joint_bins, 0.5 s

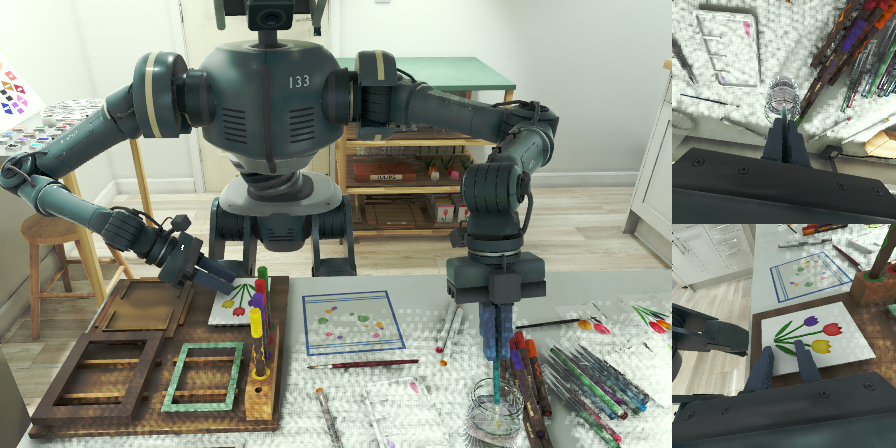R joints 14 63 -47 131 -89 43 -53, 273 -83 39, 0 83 -56, 100 0 0, 30. L joints 88 49 -85 82 75 -80 34, 595 319 147, 31 7 -95, -2 100 6, 7. Torso joints 309. Base. Camera 1084 92 601, -88 4 -48, 4 100 0

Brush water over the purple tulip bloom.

129 128 128 129 127 128 130 70 134 129 120 129 132 131 129 1 127 128 128 128
